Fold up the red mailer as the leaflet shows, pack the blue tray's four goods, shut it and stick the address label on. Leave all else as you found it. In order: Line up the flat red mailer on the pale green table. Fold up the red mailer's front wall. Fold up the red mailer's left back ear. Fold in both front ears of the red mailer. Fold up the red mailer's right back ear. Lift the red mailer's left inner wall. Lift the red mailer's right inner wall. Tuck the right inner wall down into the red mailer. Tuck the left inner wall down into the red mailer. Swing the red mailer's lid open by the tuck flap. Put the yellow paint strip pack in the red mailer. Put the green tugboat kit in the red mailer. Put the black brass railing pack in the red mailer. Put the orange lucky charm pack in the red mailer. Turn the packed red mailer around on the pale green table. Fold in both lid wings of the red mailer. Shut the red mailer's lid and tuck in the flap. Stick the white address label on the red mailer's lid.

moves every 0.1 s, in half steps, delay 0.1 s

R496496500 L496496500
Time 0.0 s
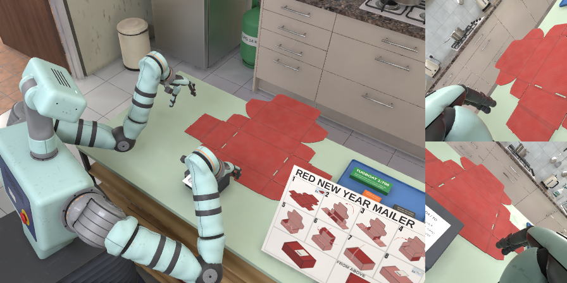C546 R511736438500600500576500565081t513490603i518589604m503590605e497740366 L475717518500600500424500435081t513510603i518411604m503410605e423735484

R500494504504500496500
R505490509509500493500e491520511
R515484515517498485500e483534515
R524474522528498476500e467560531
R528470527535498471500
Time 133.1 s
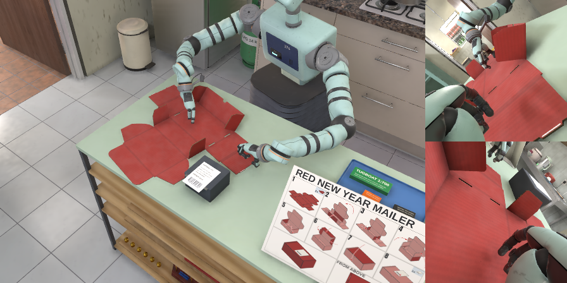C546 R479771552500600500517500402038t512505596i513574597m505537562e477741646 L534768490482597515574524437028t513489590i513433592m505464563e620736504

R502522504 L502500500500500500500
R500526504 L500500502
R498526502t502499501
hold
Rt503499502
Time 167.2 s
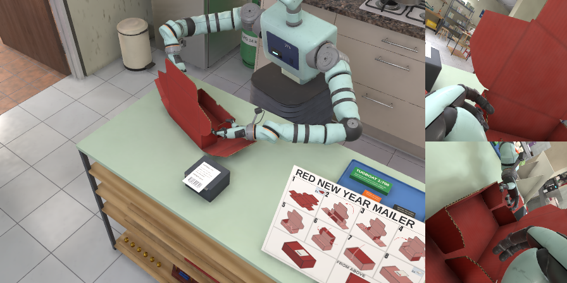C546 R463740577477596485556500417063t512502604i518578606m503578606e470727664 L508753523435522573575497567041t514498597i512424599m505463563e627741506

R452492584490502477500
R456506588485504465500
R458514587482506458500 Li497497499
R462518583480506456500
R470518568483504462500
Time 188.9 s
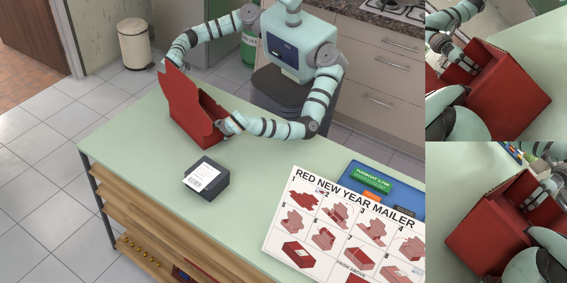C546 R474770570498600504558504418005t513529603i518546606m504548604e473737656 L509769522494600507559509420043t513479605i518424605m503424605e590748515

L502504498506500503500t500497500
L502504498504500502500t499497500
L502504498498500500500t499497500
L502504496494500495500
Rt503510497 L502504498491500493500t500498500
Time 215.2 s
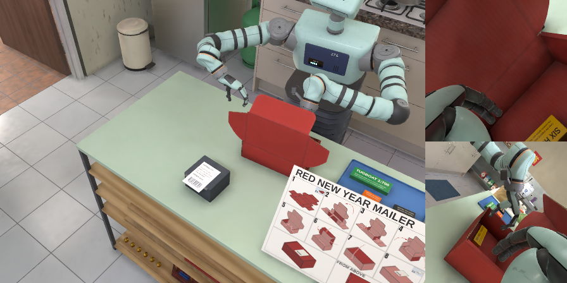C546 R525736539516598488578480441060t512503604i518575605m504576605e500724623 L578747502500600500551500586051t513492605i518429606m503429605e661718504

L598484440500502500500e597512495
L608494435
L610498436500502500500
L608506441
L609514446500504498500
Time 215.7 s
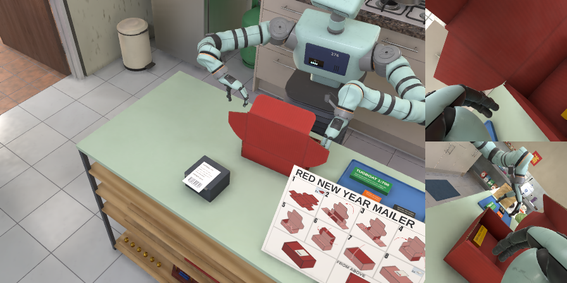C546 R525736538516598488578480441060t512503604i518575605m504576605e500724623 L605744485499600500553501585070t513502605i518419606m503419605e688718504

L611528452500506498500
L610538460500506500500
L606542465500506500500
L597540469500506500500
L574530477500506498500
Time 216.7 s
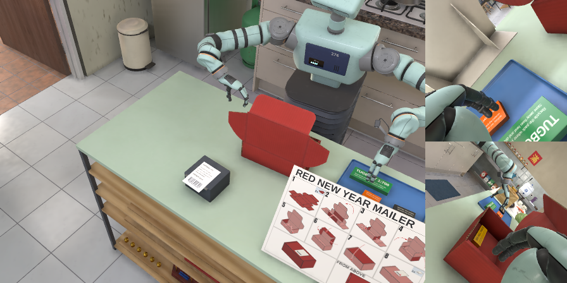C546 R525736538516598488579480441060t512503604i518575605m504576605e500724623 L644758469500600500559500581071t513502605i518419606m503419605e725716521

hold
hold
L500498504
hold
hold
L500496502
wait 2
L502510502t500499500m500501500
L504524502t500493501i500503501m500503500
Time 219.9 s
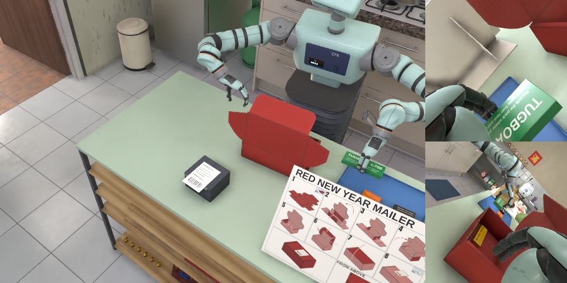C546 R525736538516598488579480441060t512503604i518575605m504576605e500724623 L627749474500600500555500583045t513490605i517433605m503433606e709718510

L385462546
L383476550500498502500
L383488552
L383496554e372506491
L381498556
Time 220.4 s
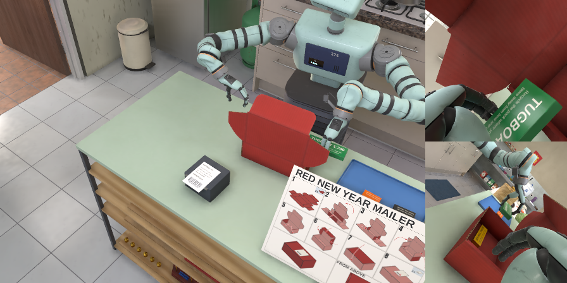C546 R525736538516598488579480441060t512503604i518575605m504576605e500724623 L598742486500600500552500586045t513490605i517433605m503433606e683716503

L381498556
L385500552
L398512545
L417530535
L448560517
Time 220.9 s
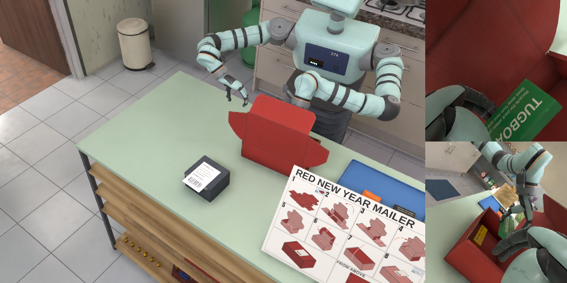C546 R525736539516598488578480441060t512503604i518575605m504576605e500724623 L565744500501600500552500586045t513490605i517433605m503433606e650715508

L476582504500500502500
L492586495
L501578494t500486498i500508499m500505499
L504558496t500495500i500503500m500502500
L504538500t500501500i500499500m500499500
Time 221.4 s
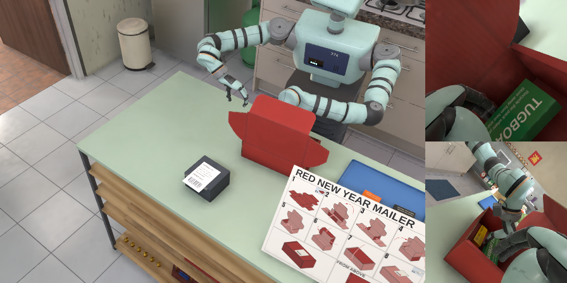C546 R525736538516598488578480441060t512503604i518575605m504576605e500724623 L557764501500600500552500586045t513490605i517433605m503433606e643727511

L502520500t500501500i500499500
L504508500t500501500i500498500m500498500
L504500500t500502500i500498500m500497500
Lt500505500i500494500m500494500
Lt500504500i500495500
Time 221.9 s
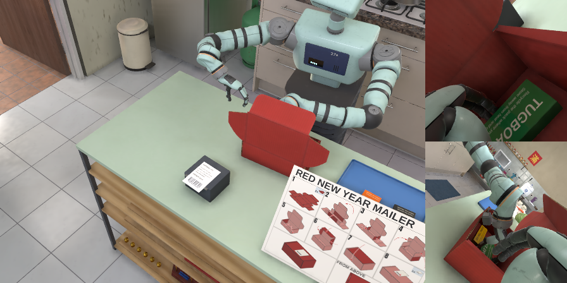C546 R525736539516598488578480441060t512503604i518575605m504576605e500724623 L557770501500600500552500586051t512493605i518430605m503429606e644730512

Lt500502500
hold
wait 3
L504496498
hold
hold
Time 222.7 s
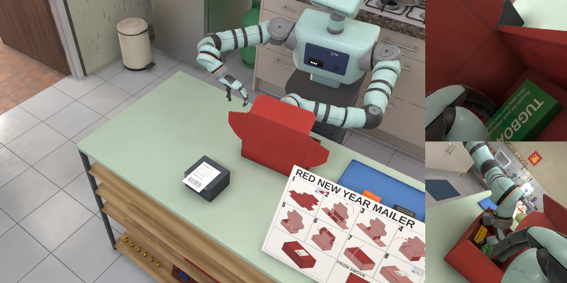C546 R525736538516598488578480441060t512503604i518575605m504576605e500724623 L557770501500600500552500586058t512496605i518426605m503425606e644730512

hold
L504494502m501500499
L504484502
L506460505
L507436507
L509414509
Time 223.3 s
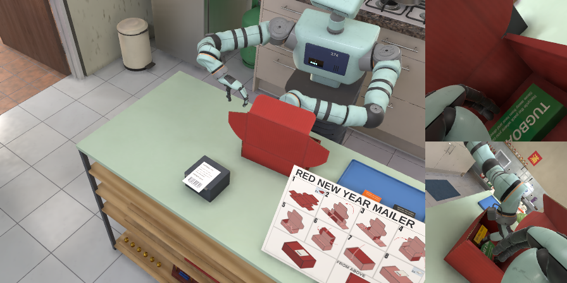C546 R525736538516598488578480441060t512503604i518575605m504576605e500724623 L558762501500600500552500586058t512496605i518426605m504425605e644726511

L515404507t500503500i500496500m499497501
L538418497t500505500i500495500m499495501
L564440482
L592466464i500498500
L613488454
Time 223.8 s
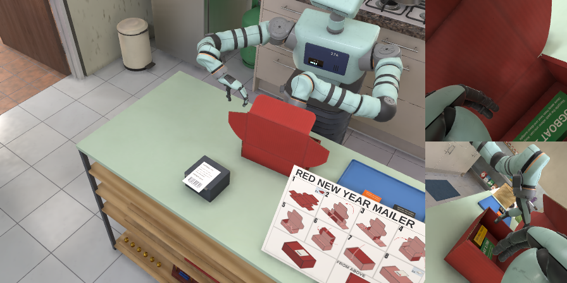C546 R525736539516598488578480441060t512503604i518575605m504576605e500724623 L568744499499600500552501586067t512501605i518421605m503421606e651717507

L621496451
L621498449
L621498449
L621498447
L618504440
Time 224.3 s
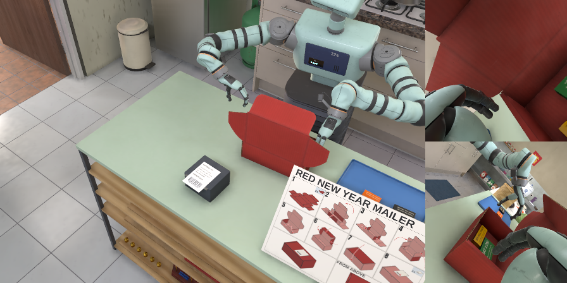C546 R525736538516598488578480441060t512503604i518575605m504576605e500724623 L603744484499600500552501586069t512501605i518420605m503420606e689718504

L611512432
L603518423
L596522418500502498500e562518526
L594524416
L594526414
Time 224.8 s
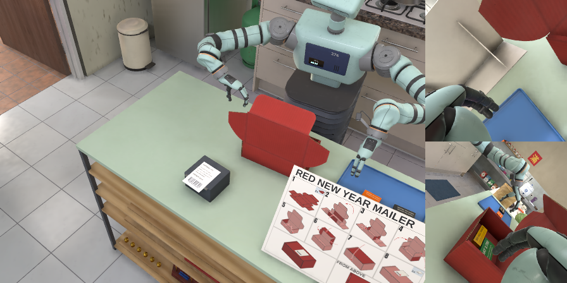C546 R525736538516598488578480441060t512503604i518575605m504576605e500724623 L631749462500600501553499585069t512501605i518420605m503420606e711720511

L592524414498500500500
L592524416
L588524419
L581522427
L561516445498502500500
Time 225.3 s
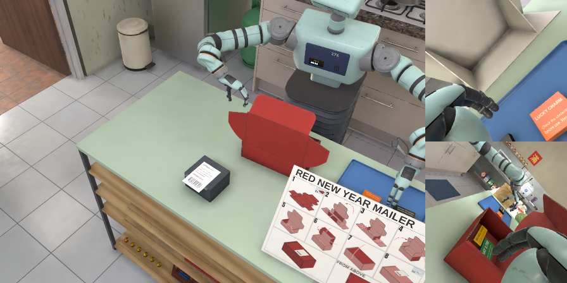C546 R525736538516598488578480441060t512503604i518575605m504576605e500724623 L654756440500600501553500585069t512501605i518420605m503420606e715722514

L539510465
L517502485
L502498498
hold
hold
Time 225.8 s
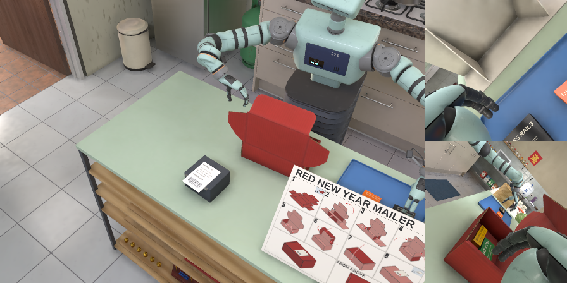C546 R525736538516598488579480441060t512503604i518575605m504576605e500724623 L661758433499600500554500584069t512501605i518420605m503420606e714724514

hold
hold
L500496504
L497496506
hold
hold
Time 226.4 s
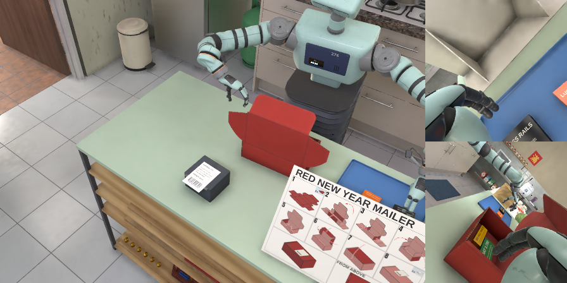C546 R525736538516598488579480441060t512503604i518575605m504576605e500724623 L660758434500600500554500584069t512501605i518420605m503420606e714724514

hold
L502510502t500499500i500501500
L504524502t501493501i500505501m500502500
L506536503t500498500i500502500m500500499
L506544505t500494500i500504500m500502499
L504536504t500499500m500504500
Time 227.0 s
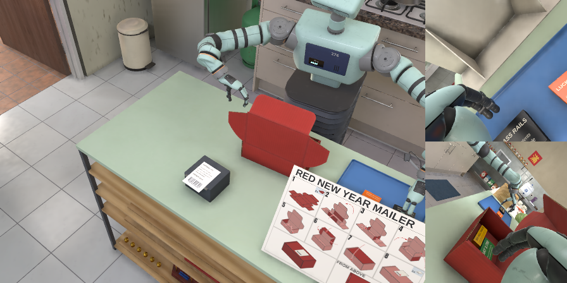C546 R525736538516598488579480441060t512503604i518575605m504576605e500724623 L661765434500600500554500584063t513498605i518424606m503421605e715728515

L504524502t500498499i500504499m500505500
L502510502t500498500i500504500m500505501
Lt500497500i500505500m500505500
L500498504t500496500i500506500m500505500
Lm500505500
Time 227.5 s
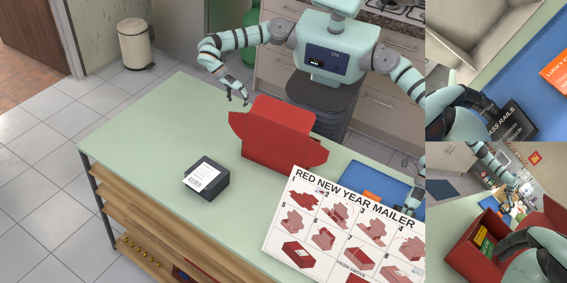C546 R525736538516598488579480441060t512503604i518575605m504576605e500724623 L662770434500600500554500584054t513494605i518429605m503427605e715729515

Lt500497500i500505500m500505500
Lt500501500i501500500m500505500
Lm500505500
Li500501500m501500500
Lt500492500i499505500m500501500
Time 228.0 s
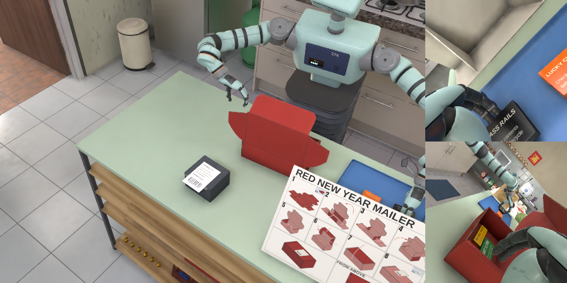C546 R525736538516598488578480441060t512503604i518575605m504576605e500724623 L662770434500600500554501584049t513494605i518433605m503433605e715729515

L502492502t501485499i499509499m500503499
L500480502t501481498i500510499m500505499
L495460506t501484498i500510498
L491446513t501483498i500512498m500507499
L473442530
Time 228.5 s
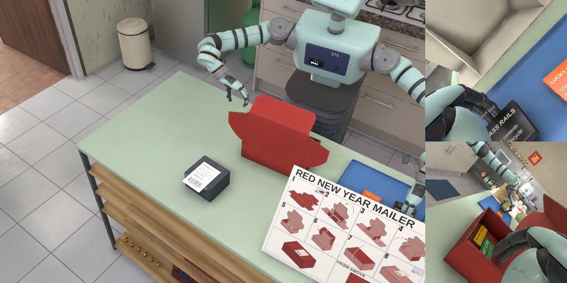C546 R525736538516598488579480441060t512503604i518575605m504576605e500724623 L661765434499600500554500584045t513491605i518434605m503433605e715728515

L451446550500498500500
L430454568
L416462581
L412464587
L412464589502498500500
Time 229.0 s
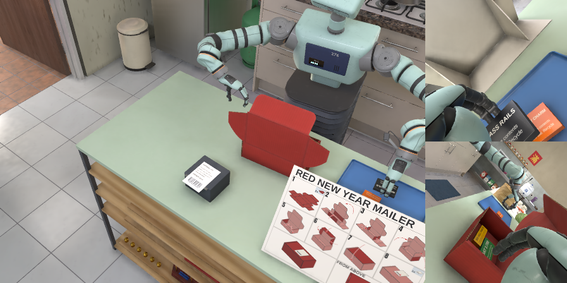C546 R525736538516598488579480441060t512503604i518575605m504576605e500724623 L641752453500600499553501585045t513491605i518434605m503434605e715721514

L412466589
L410466586
L408468582
L405474578
L399482571500498500500
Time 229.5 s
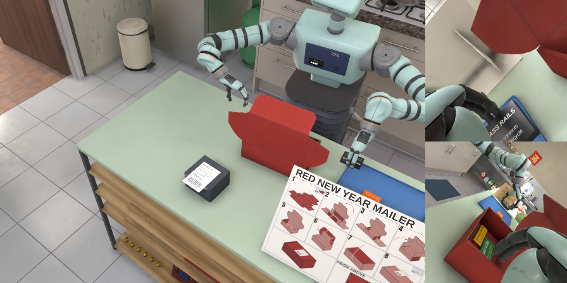C546 R525736538516598488579480441060t512503604i518575605m504576605e500724623 L616744476500600500552500586045t513491605i518434605m503434605e701718507

L394488563
L389492556502500502500
L387496554
L387496554
L389496554
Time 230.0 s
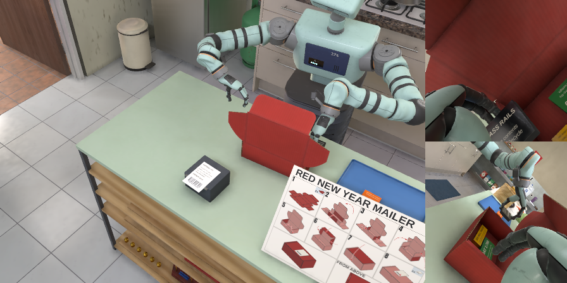C546 R525736538516598488579480441060t512503604i518575605m504576605e500724623 L585743492500600500551499586045t513491605i518434605m503434605e670716503

L389496554e384502520
L389498554e383504530
L395506549
L408516540
L435540526
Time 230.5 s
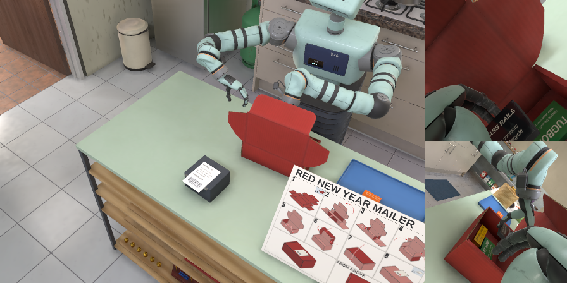C546 R525736538516598488578480441060t512503604i518575605m504576605e500724623 L555745505501600500551499586045t513491605i518434605m503434605e640715512

L463564511
L484570499
L499566494t500487499i500509499m500505499
L502550496t500496500i500503500m500502500
L502532500t500501500i500499500m500499500
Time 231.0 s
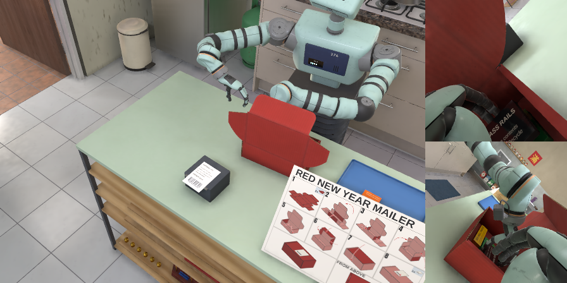C546 R525736538516598488578480441060t512503604i518575605m504576605e500724623 L550761506500600500551500586045t513492605i518434605m503434605e636724515

L504516500t500501500i500499500
L504506500t500501500i500498500m500498500
Lt500502500i500498500m500497500
Lt500504500i500494500m500494500
Lt500503500
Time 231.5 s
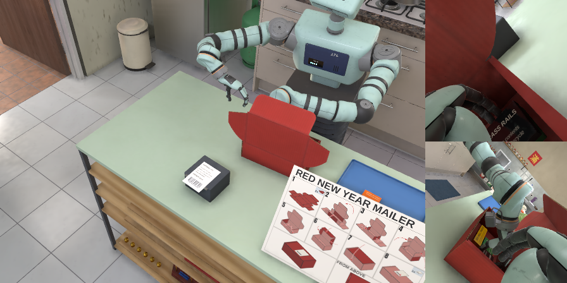C546 R525736539516598488578480441060t512503604i518575605m504576605e500724623 L549765506500600500551500586051t513495605i518431605m503431605e636727515

Lt500500499
Lt500499500
hold
Lt500499500
hold
L506496501
L506496499
hold
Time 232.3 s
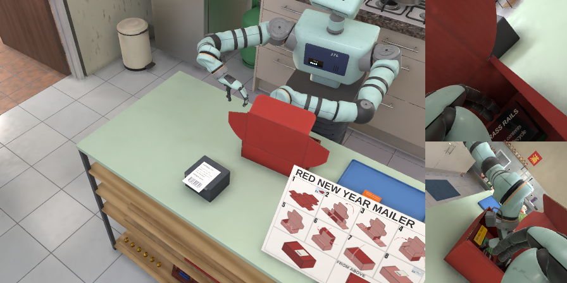C546 R525736538516598488578480441060t512503604i518575605m504576605e500724623 L550765506500600500551500586056t513495604i518427605m503426605e637727515

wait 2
L504494502
L504486502
L506464505
L507442507
L513424507
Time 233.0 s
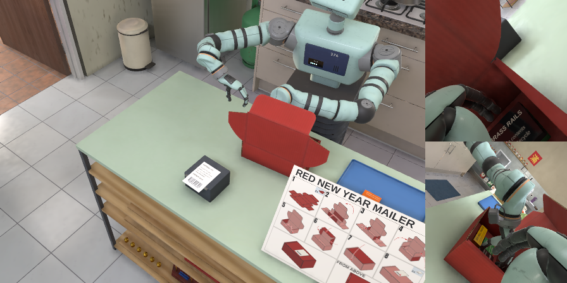C546 R525736538516598488578480441060t512503604i518575605m504576605e500724623 L550760506500600500551500586056t513495604i518427605m503426605e637723514

L526418502t500503500i499497500m500498500
L549436488t500505500i499495500m500495500
L575458473500502500500
L596480460
L611492452500502498500
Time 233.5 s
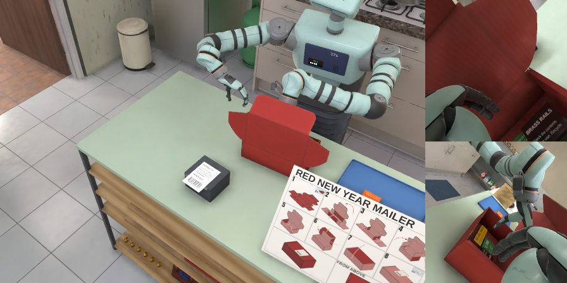C546 R525736539516598488578480441060t512503604i518575605m504576605e500724623 L563744502499600500552501585064t513499604i517422605m503422605e651717507

L615498450
L615498452
L615496452
L615498450500502498500
L611500448
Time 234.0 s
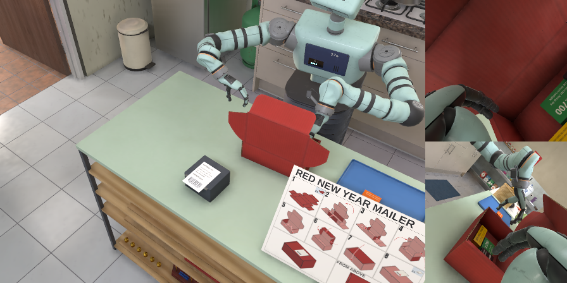C546 R525736538516598488578480441060t512503604i518575605m504576605e500724623 L590744490499600500553501585065t513499604i517422605m503422605e676718503

L609504444502502498500
L600514435502504498500
L589526426500506500500
L582534419498508500500
L576536416498510498500
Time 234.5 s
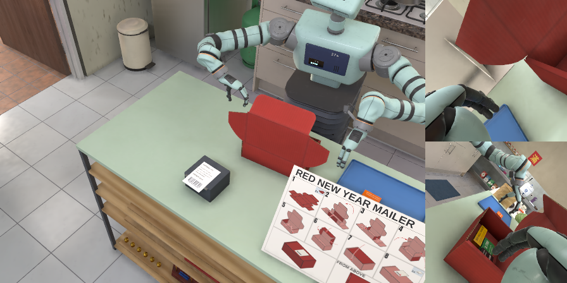C546 R525736538516598488578480441060t512503604i518575605m504576605e500724623 L618747473499600500556500583065t513499604i517422605m503421605e703720508

L571536420500510500500
L567534426500508500500
L551526444498506500500
L533514467
L515506485
